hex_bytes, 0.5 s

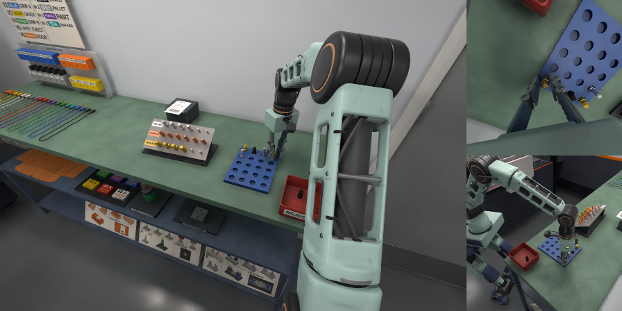R 159 526 610, -1 100 -1, -91 -1 -42, 24. Base. Camera 562, 0 66 75, 100 0 0

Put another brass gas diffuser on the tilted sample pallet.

8008017CD800800800FFF800800800
